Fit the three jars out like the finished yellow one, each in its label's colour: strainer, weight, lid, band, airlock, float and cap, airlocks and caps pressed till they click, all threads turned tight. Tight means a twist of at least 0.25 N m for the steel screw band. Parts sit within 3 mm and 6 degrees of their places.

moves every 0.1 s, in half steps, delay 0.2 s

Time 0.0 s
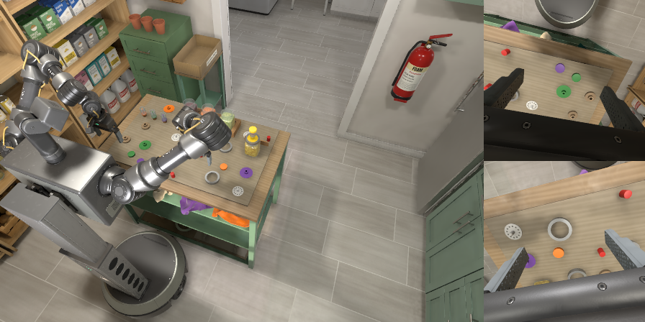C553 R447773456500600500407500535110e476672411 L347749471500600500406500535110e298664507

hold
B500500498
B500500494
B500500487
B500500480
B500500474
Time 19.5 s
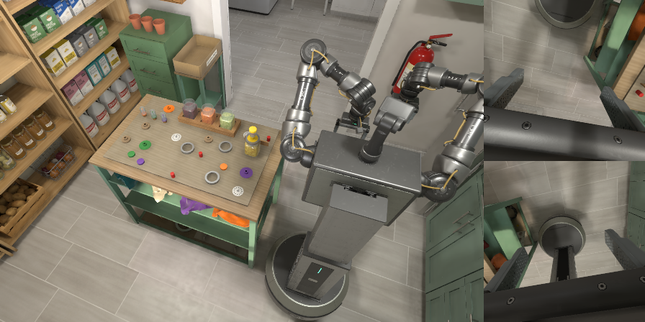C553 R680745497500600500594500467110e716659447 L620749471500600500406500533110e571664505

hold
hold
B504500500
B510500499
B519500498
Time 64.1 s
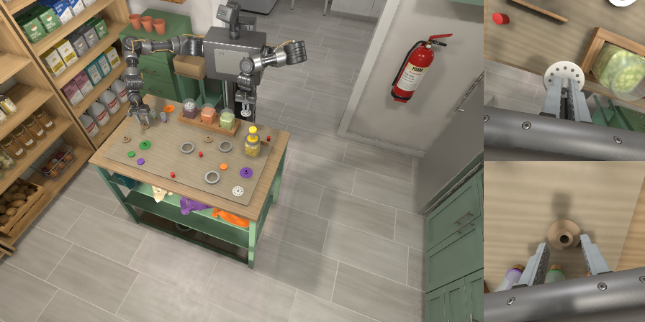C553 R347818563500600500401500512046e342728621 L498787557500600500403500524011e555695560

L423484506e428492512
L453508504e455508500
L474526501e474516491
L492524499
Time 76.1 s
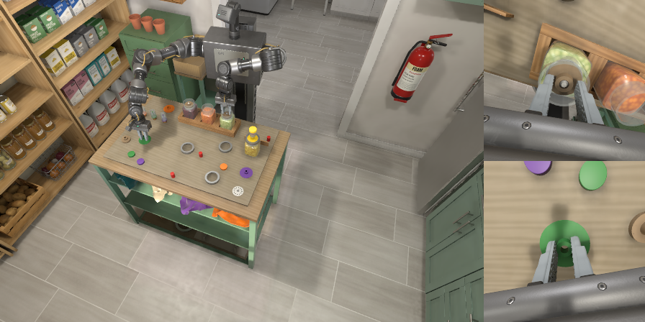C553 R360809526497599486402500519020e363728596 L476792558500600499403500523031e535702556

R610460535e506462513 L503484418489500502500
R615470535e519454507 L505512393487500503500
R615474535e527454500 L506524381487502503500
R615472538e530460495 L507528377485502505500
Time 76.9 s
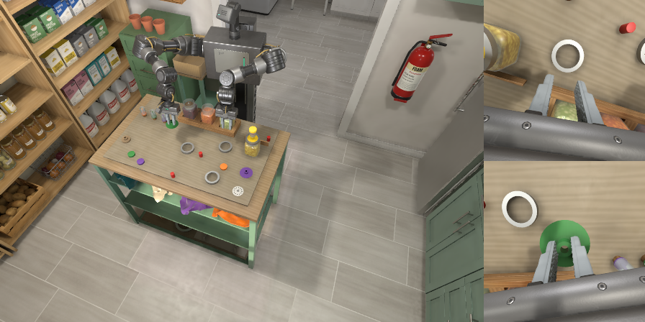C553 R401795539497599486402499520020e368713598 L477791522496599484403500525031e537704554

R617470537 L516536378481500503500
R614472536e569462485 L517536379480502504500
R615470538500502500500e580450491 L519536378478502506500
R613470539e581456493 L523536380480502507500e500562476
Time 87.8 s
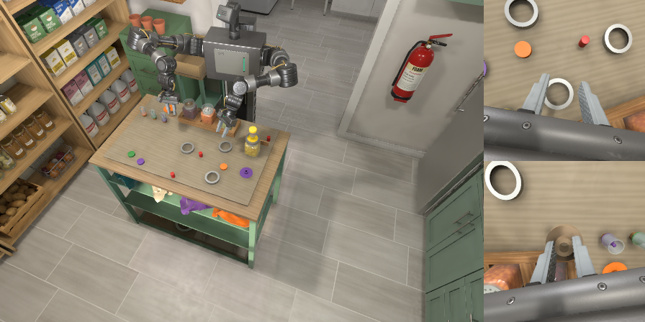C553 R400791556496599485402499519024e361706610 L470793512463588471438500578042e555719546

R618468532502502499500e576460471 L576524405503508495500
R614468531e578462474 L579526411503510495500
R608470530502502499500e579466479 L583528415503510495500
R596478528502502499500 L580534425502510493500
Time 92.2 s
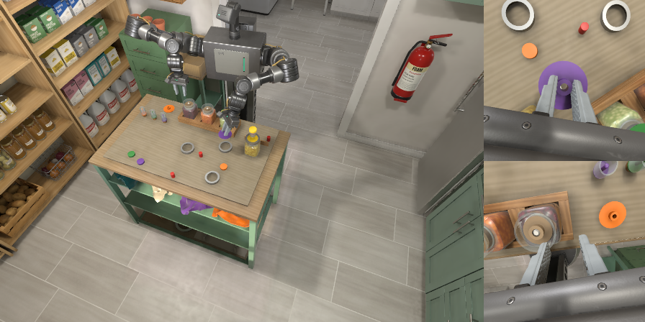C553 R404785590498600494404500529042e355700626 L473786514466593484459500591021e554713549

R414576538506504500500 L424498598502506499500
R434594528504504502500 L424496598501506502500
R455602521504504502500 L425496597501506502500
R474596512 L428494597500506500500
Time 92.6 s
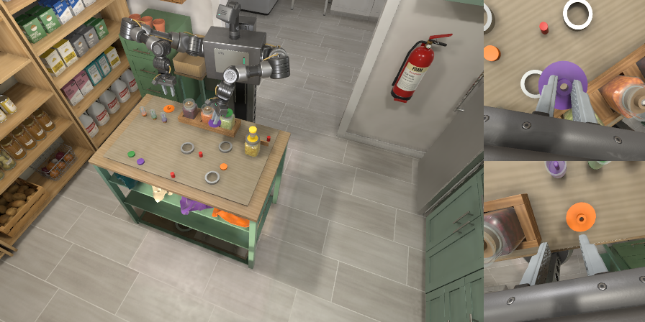C553 R385795599500600498406501533042e340713640 L458785534466593486463500593021e543710550

R487578506503502500500e488544486 L428496597500506500500
R496552501e495524488 L425494600500506500500
R500528500 L425496600501506502500
R503510500 L428494594501506502500e418484542
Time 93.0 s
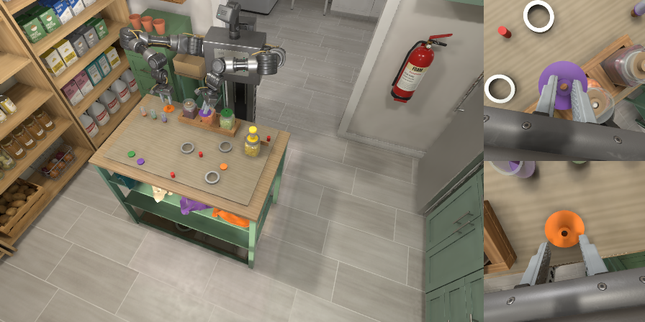C553 R378814602500600500406500535042e335726640 L443784553465593487467501594021e527707554

L434494586
L450496567500504500500
L464500550
R500500500 L481498524
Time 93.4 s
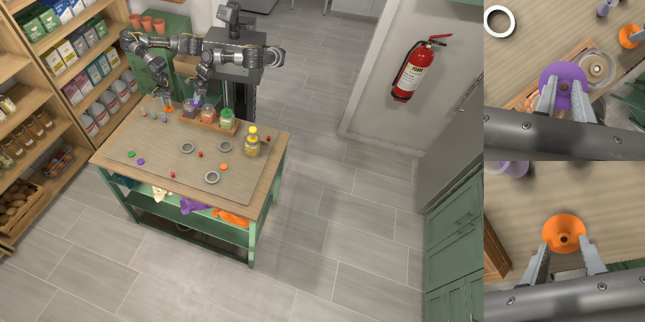C553 R378818602500600500406500535042e335727638 L428783572464593489470500595021e511705563

L494498511
hold
hold
hold
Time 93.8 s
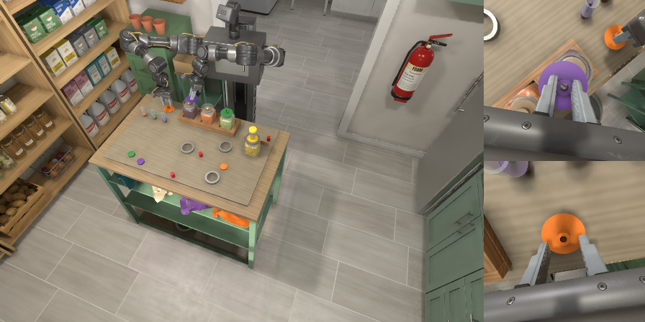C553 R378818602500600500406500535042e335727638 L423783579464593489471500596021e505704566

hold
L487510503
L475518508
L468526512
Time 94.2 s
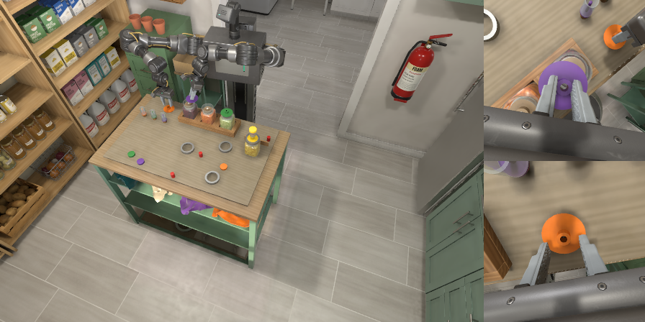C553 R378818602500600500406500535042e335727638 L423783579464593489471500596021e505704566

L467528510
L478526508
L491522502
L500520500
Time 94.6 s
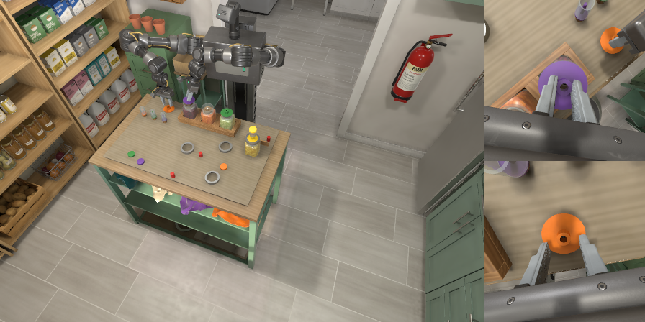C553 R378818602500600500406500535042e335727638 L417788581464593489471500596021e499708568

L503520500
L501512502
L500506500
hold
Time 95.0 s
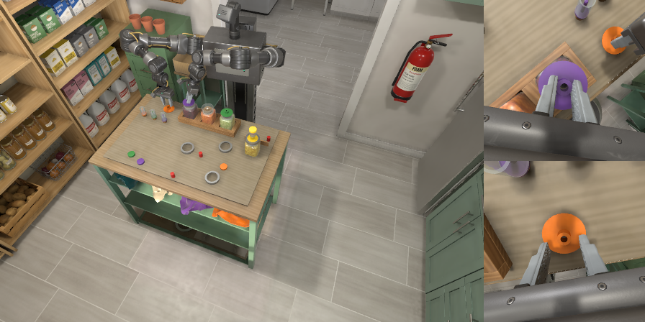C553 R378818602500600501406500535042e335727638 L417792581464593489471500596021e497711568

hold
R502516499 L500502500500500500510
R502530499
R499536498
R499530498 L500498500
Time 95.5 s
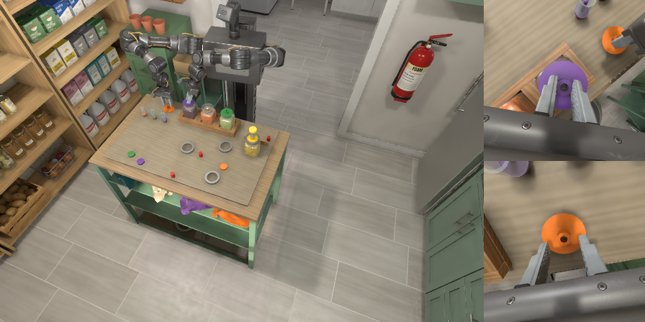C553 R378820602500600501406500535042e335729637 L417792581464593489471500596021e497711568

R500518500 L501482502
R501506502497500500475 L503464500500498500500
L506438495500490497500
R500498500500500500500 L512424487500478494500
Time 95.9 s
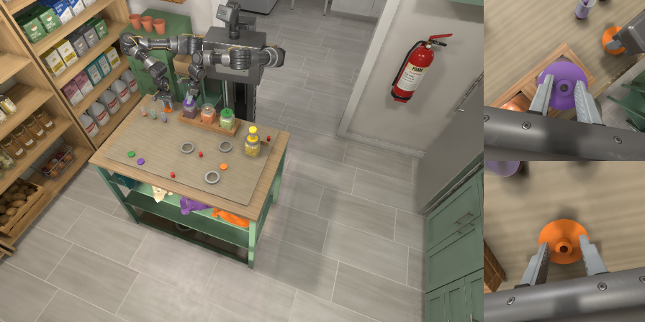C553 R378825602500600501406500535042e335732636 L417791581464593489471500596031e497710568

L523434475503468492500
R500500500 L537462463505462490540
L549498447506460492540
R502498499500500500496 L557528440506460492540
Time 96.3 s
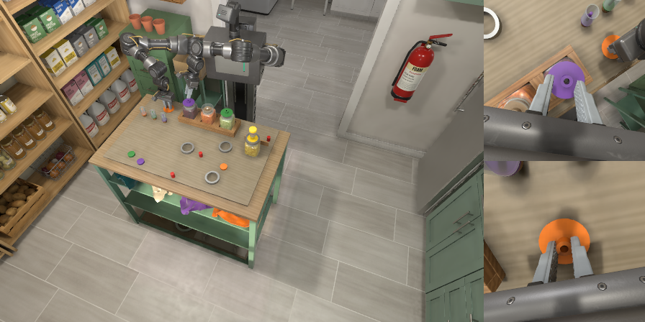C553 R378825602500600500406500535020e335732636 L420778578470594485456500590031e500702572

R502484499 L561546433506458492540
R502464499 L561550436506458492540
R506432498 L561550436506460492537e525516473
R515404495500498500500 L563550438508460491500e525508481
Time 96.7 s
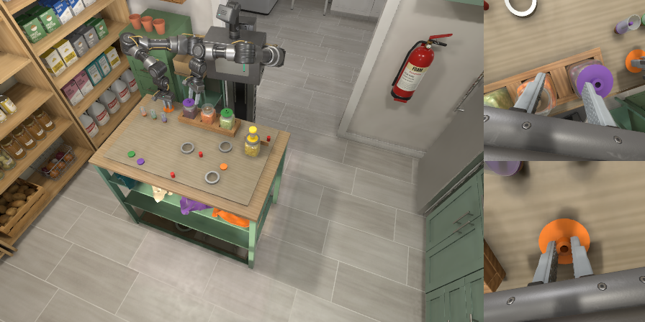C553 R378823602500600500406500535020e335730637 L431783566480596482432499574068e505706566

R526390491500496500500e525424507 L563548438508460493500e527516476
R538388483501496502500 L563548438509460495500
R554394474501496502500 L563550435509460495500
R569404467503496500500 L560550435509460495500
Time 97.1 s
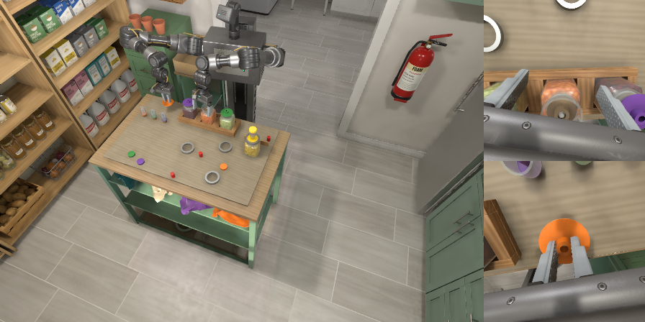C553 R380807601500600499406500534020e337721640 L441792555489598483416500555098e509708562

R584418462502496499500 L560550435510458496500
R592434460502494499500e569430445 L560550438510458496500
R600448456e577436439 L560550440510460496500
R606458451499496498500e583446434 L560550440510460499500
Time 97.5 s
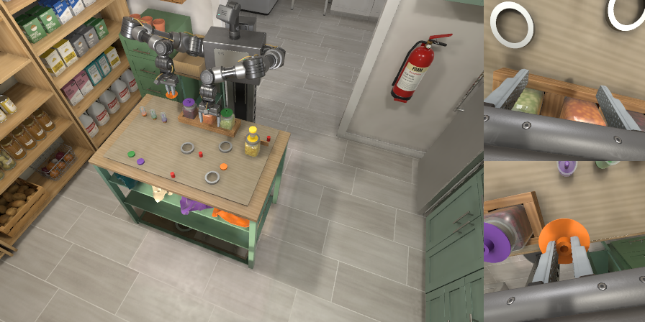C553 R393788595499600500405499532020e347705633 L454802542496599488404500529098e515716554

R608466451499496498500e586458431 L558548439510460499500
R610470450499494498500e590464433 L557548440508460501500
R610470450500494500500e594470437 L548540448508466501500
R607474452500494500500e593476443 L538532459506474500500
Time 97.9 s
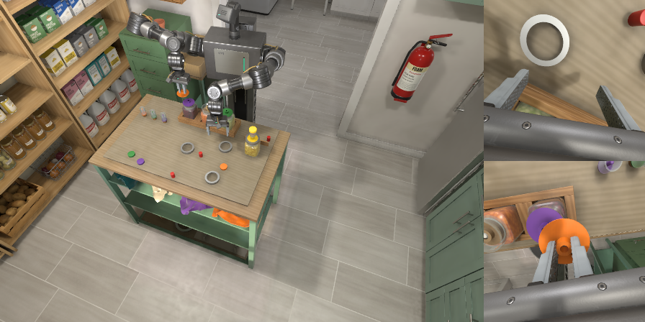C553 R416778584499600500404499528020e369692617 L467813528500600496400500498098e524727547

R598494457e585490442 L525520473503484500500
R580518465499496498500e569506445 L512510487501490502500
R553544475e543522449 L503504495
R528554486e523528459
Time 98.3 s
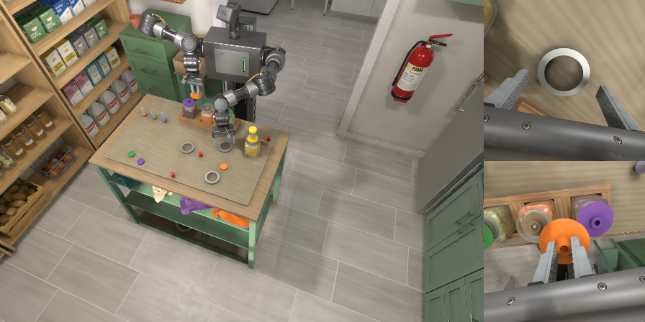C553 R435774576499600500403499525020e383688608 L474819521500600500402500482098e527731545

R510544494499498498500
R502526499
L500498503
R500502503
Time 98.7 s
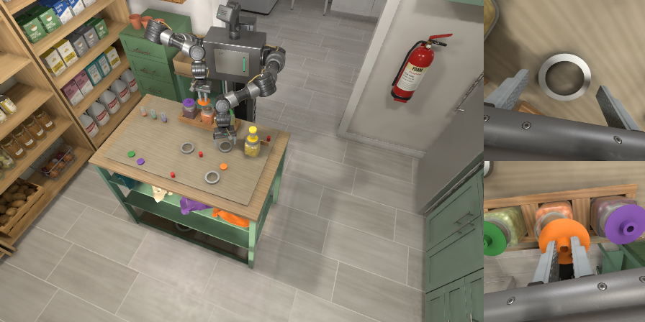C553 R443783572500600500403500523020e389693599 L474820520499600500402499480098e528732545

hold
hold
hold
R510510496
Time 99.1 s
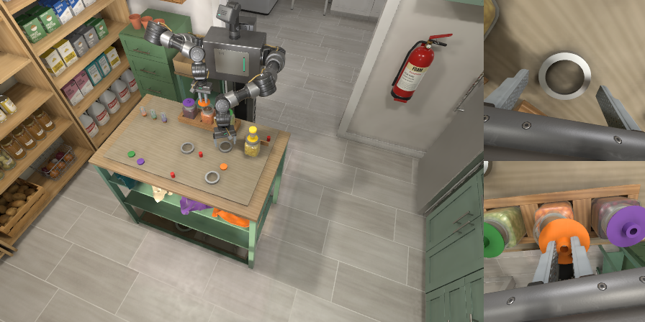C553 R443784572500600500403500523020e389694598 L474820520499600500402499480098e528731545

R520520493
R523528493
R519528494
R510524496
R502520499
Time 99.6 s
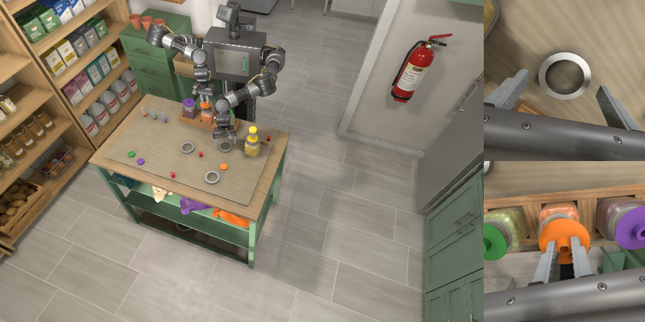C553 R446788571500600500403500523020e392696595 L474820520499600500402499480098e528731545

R498518501
R500516500
hold
hold
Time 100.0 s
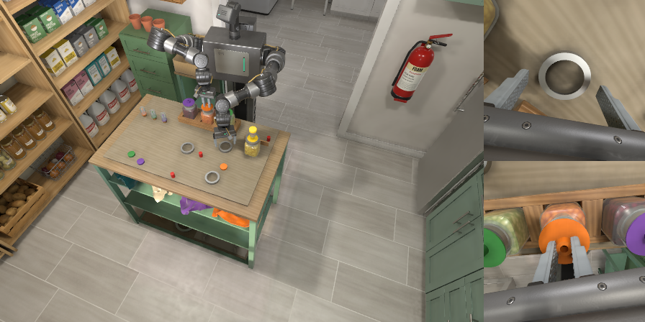C553 R447792571500600500403500523020e393699593 L474820520499600500402499480098e528731545

hold
R498502501500500500511 L500516500
L499530498
L497538500
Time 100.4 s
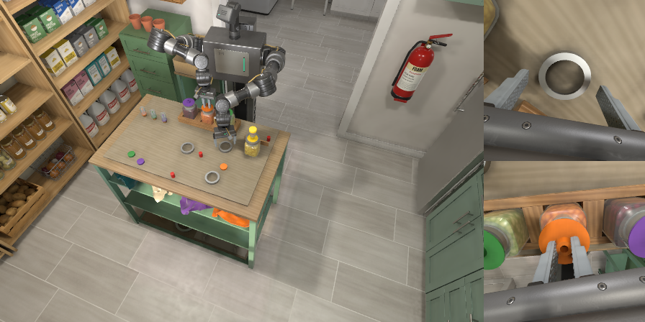C553 R447793570500600500403500523020e393699592 L474820520499600500402499480098e528731545

R500498500 L497532500
R501484502 L500522500
R498466501 L501508502500500500476
R489444502
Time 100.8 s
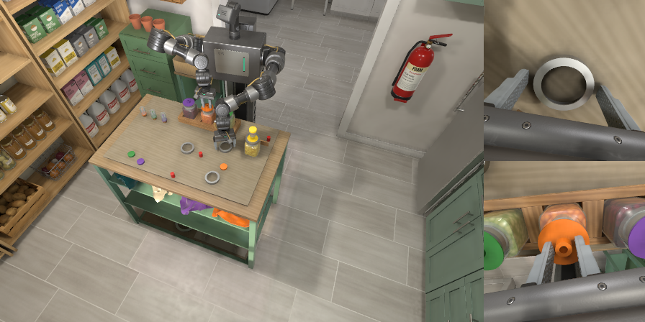C553 R447793570500600500403500523031e393699592 L474827520500600500402500480098e527736544

R473436505500498500500e478458545
R441452509497496500500
R413480512496494501521
R390502516496494501500
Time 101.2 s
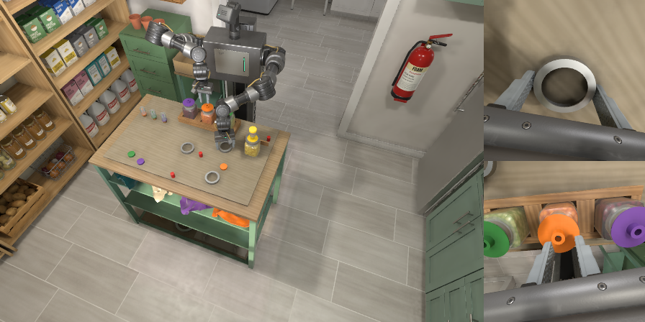C553 R441782571500600499402500522031e388692600 L474827520499600500402499480078e527737544

R381510519497494503500 L499498498
R380514520497494503500e408520562 L500484500
R380514520496494501500e410524567 L501464502500498500500
R380512520496494501500e413528573 L498430507500492500500
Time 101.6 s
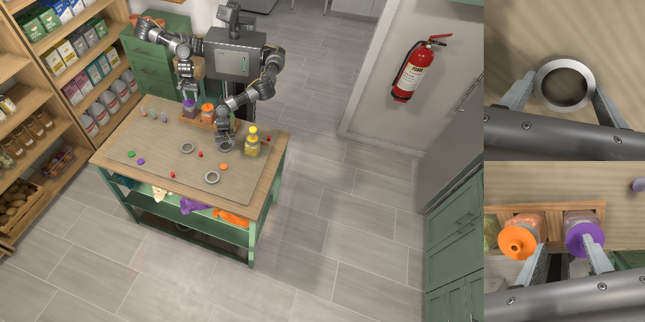C553 R421783574499600496402500518052e374694608 L474827520500600500402500480078e527737544

R377512520496494501500e417534575 L492404512500488500500e496422522
R380514520496494501500e424538574 L485388526500484500500e489402533
R380514520496496501500e432540575 L480388538502480499500e487404537
R380514520497496503500 L472396553502476499500e483414541
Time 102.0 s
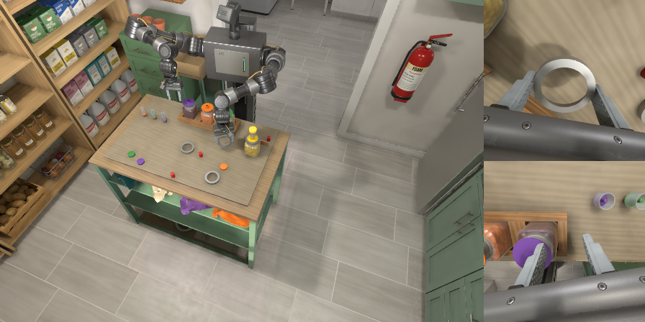C553 R397785578500600494401500514052e356700623 L473812521499600500403499474078e527728546

R380512517497494503500 L465406567500474500500e481422543
R381512519496494501500 L457424582500472500500e477432544
R378514518496494501500 L451436593500470500500e471444543
R378516518494494502500 L446454603502470499500e465462539
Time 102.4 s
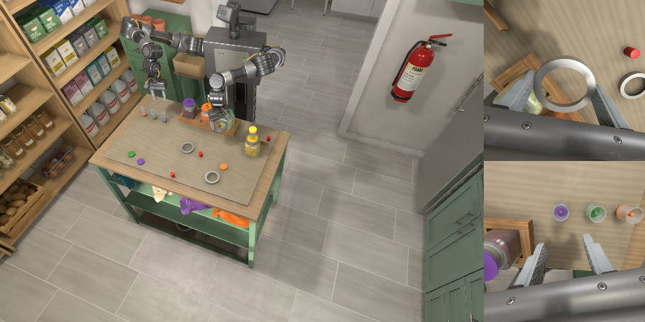C553 R373788582500600491400500510052e343709638 L467792533500600499409499459078e525710554

R380520517494494502500 L443464605503470500500e461472534
R397540513496496501500 L445472601501470502500e459472538
R421560510497496503500 L449478594501472502500e459476538
R451566505 L460498579500476500500e461494526
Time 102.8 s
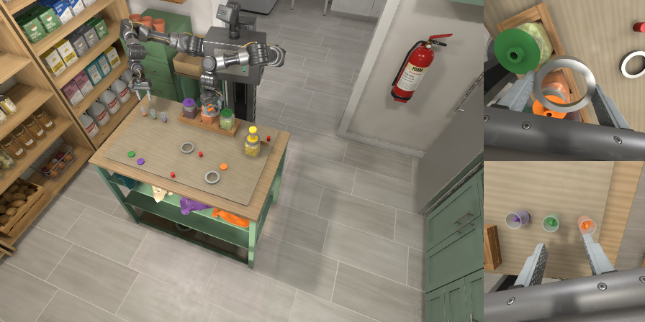C553 R349792586500599488400501505052e335719652 L456783553500600500420500440078e518701562

R476556503497498503500 L470514557503480500500e468510509
R493536498 L484526530503488500500
R500516497 L494524511501494502500
L500514503
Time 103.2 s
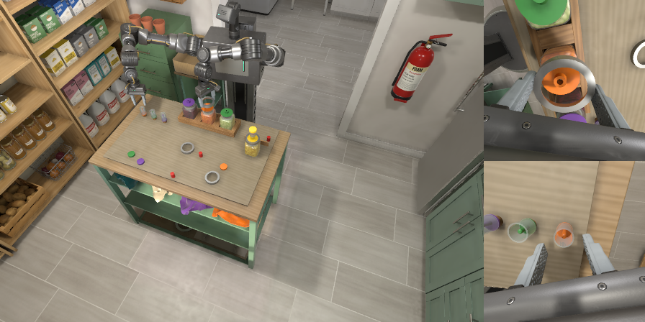C553 R340805587500599486400500503052e332727656 L448783568500600500430500428078e511698568

R503500500
hold
L500500500
hold
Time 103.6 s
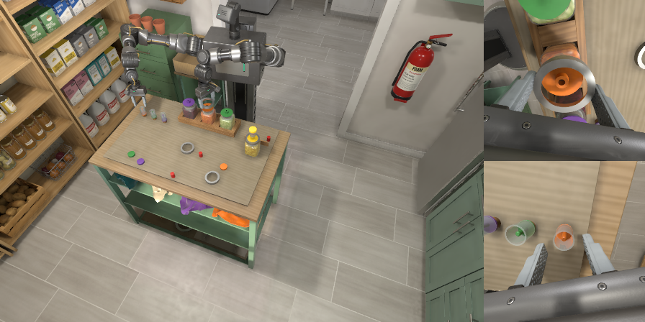C553 R340806587499599486400500503052e331729656 L448785569500600500431500427078e509701567

hold
hold
hold
L497512505
L494524511
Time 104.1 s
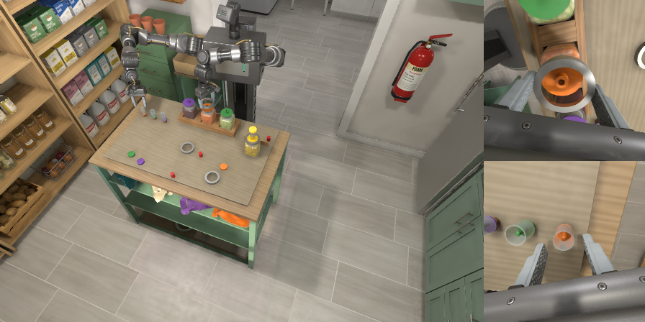C553 R340806587499599486400500503052e331729656 L448786568500600500431500428078e509701566

L495530510
L498528507
L500524503
L501522502
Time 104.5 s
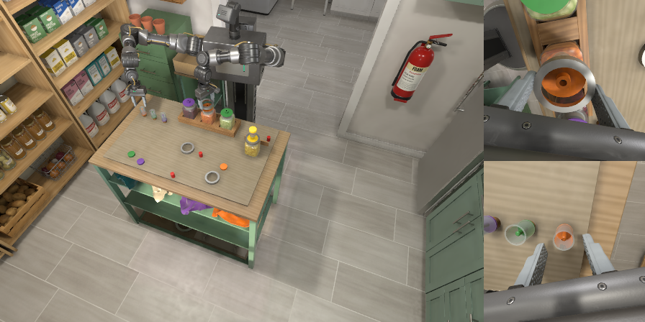C553 R340806587499599486400500503052e331729656 L447790570500600500431500428078e508704565

L501520502
L500520500
L500512500
hold
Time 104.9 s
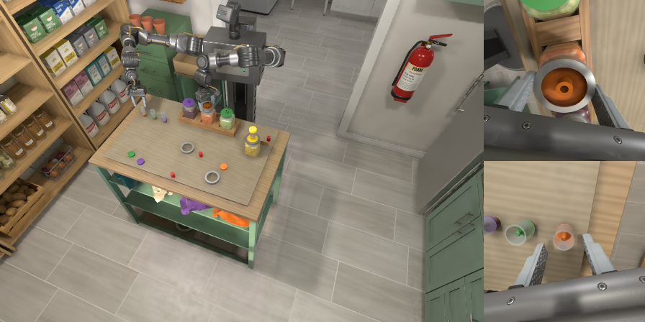C553 R340806587499599486400500503052e331729656 L447794570500600500431500428078e507706564

hold
hold
L500500500500534500500
L500502500500570500500
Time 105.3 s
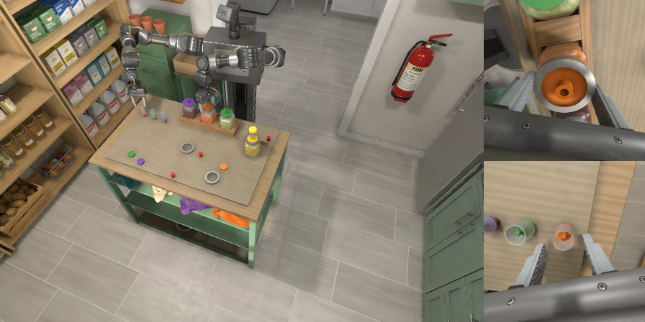C553 R340806587499599486400500503052e331729656 L447795570500600500431500428078e507707564

L500502500500598500500e497476518
L500502500500608500500
L500502500499616498500
L500502500499618498500
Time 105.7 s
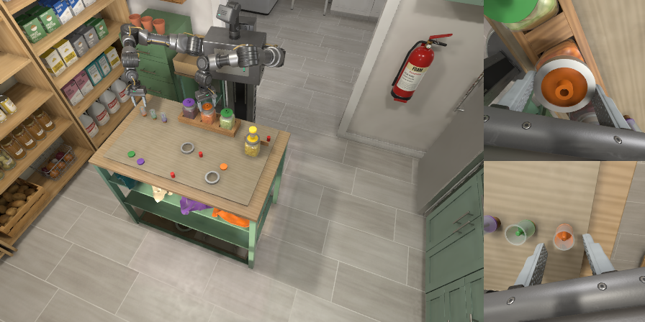C553 R340806587499599486400500503052e331729656 L447796570500600500409500460078e506705565

L500502500500620500500
L500502500499618498500e494476524
L500502500499618498500
L502502499500618500500
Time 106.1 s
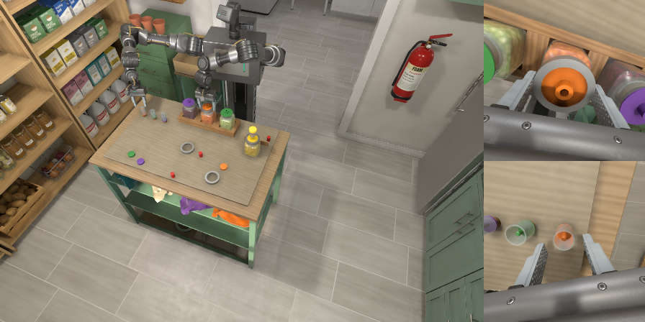C553 R340806587499599486400500503052e331729656 L447796570500600500408499539078e506700569

L502502499500618500500e492476528
L502502499498618501500
L502502499498618501500
L502502499500618500500e495494510
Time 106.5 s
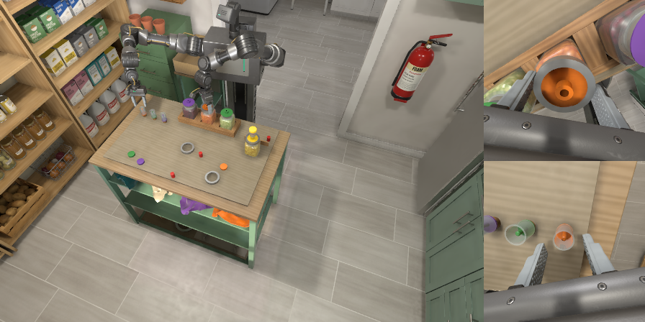C553 R340806587499599486400500503052e331729656 L447796570500600501475499597078e504694576

L502502499497618500500e497502500
L502502499498618501500
L502502499500618500500e500502497
L502502499498618501500
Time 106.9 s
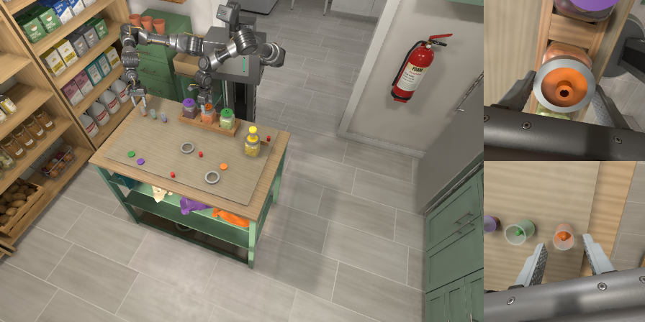C553 R340806587499599486400500503052e331729656 L447796570500600500545500589078e504693577

L502502499498618501500e500504497
L502502499498616501500
L502502499498598501500
L502502499498574501512
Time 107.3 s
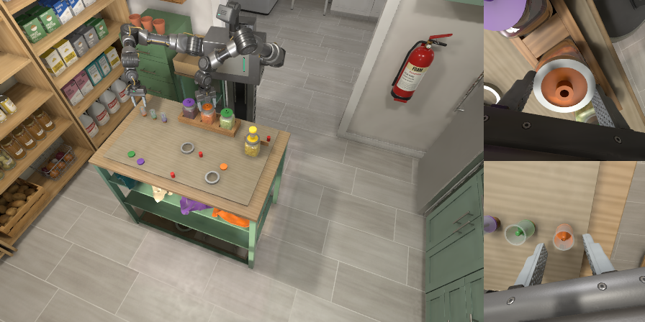C553 R340806587499599486400500503052e331729656 L447796570500600500596500528078e503693577

L500502500500544500500
hold
hold
L502498499498494501500
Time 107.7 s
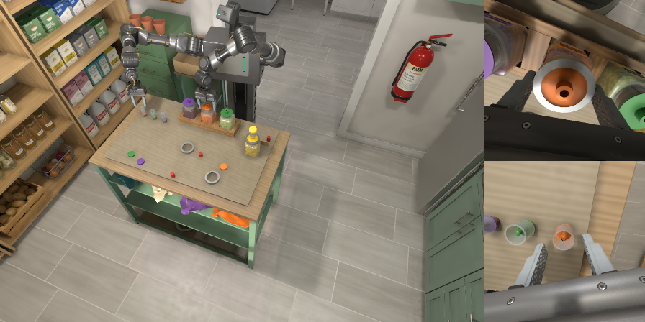C553 R340806587499599486400500503052e331729656 L447796570501600500597500475085e503692580

L500498500498466501500
L500500500500434500500
L500500500500406500500
L500500500500394500500
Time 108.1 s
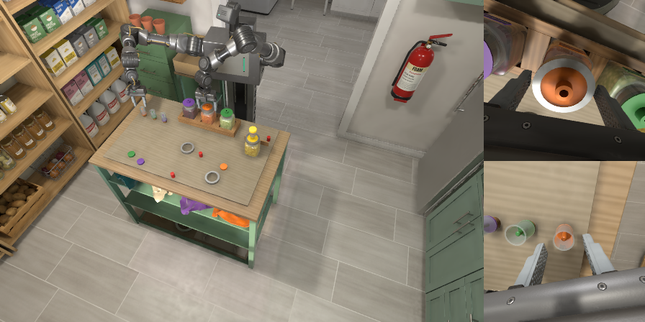C553 R340806587499599486400500503052e331729656 L447796570500600500598500481090e503692579

L500500500500388500500
L500500500500386500500
L500500500500386500500
L500500500500386500500
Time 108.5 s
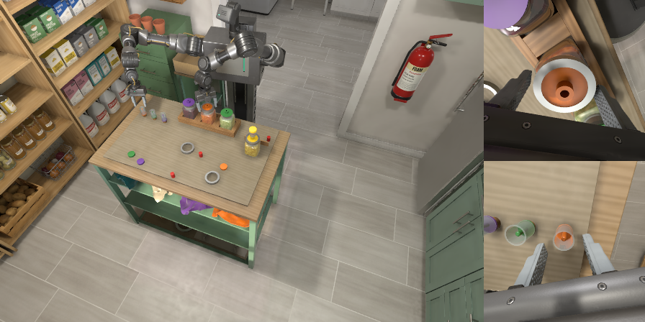C553 R340806587499599486400500503052e331729656 L447796570500600500582500557090e505697573

L502500499500386500500
L502500499498386501500
L501500502500386500500
L501500502500386500500e501518486
